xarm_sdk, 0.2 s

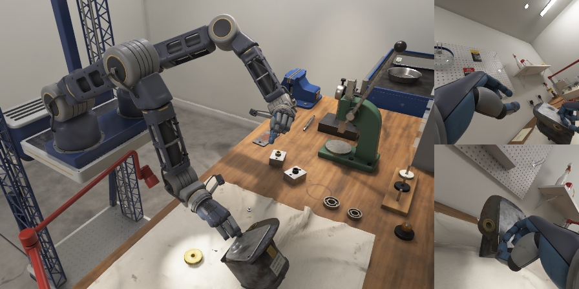R 840 -174 74, 71 3 -70, 62 -49 61, 1, tips 15 29 89, 16 47 91, 5 37 60, -8 34 54. L 809 47 233, 19 -89 -41, -40 32 -86, 6, tips 13 -26 104, 13 -53 105, 5 -36 62, -8 -34 55. Camera 1123 -674 704, -48 70 -54, 83 56 -1
right.set_servo_cartesian([840.2, -173.6, 74.3, 139.1, -21.7, 69.3])
right.set_gripper_position(6)
right.move_thumb(14.8, 28.7, 89.4)
right.move_index(16.1, 47.0, 91.1)
right.move_middle(5.5, 36.8, 59.8)
right.move_ring(-8.1, 33.5, 53.8)
left.set_servo_cartesian([808.7, 47.1, 232.6, -115.7, -17.1, -159.7])
left.set_gripper_position(68)
left.move_thumb(12.7, -25.8, 104.0)
left.move_index(13.0, -53.3, 105.4)
left.move_middle(5.4, -36.2, 62.5)
left.move_ring(-8.3, -33.8, 55.1)

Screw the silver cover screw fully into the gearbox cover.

right.set_servo_cartesian([840.1, -173.3, 74.4, 145.3, -31.4, 55.5])
right.set_gripper_position(0)
right.move_thumb(15.7, 35.0, 86.2)
right.move_index(17.1, 40.0, 87.1)
right.move_middle(5.5, 36.8, 56.8)
right.move_ring(-8.1, 33.5, 51.8)
left.set_servo_cartesian([808.7, 47.3, 232.8, -115.7, -17.0, -159.7])
left.set_gripper_position(71)
left.move_index(12.8, -53.1, 105.3)
left.move_middle(5.4, -36.2, 62.4)
left.move_ring(-8.3, -33.8, 55.2)
